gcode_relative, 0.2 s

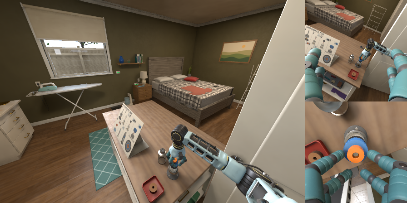R 437 -334 941, 0 -1 -100, -27 -96 1, 36, tips 19 -26 131, 19 26 131, -19 15 128, -19 -15 128. L 379 183 1380, 41 -87 -27, -83 -48 27, 112, tips 19 66 131, 19 -66 131, -19 -66 131, -19 66 131. Base. Camera 136 -39 1517, 82 -39 -42, -43 -90 0

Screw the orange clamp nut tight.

T1 G91 G1 X1.1 Y-7.8 Z0.4 A-0.1 B0.0 C24.6 S37.5
T1 M100 (thumb) 0.0 1.1 0.0
T1 M100 (index) 0.0 -1.4 0.0
T1 M100 (middle) 0.0 1.6 0.2
T1 M100 (ring) 0.0 -1.6 0.2
T2 G91 G1 X0.1 Y-0.3 Z0.0
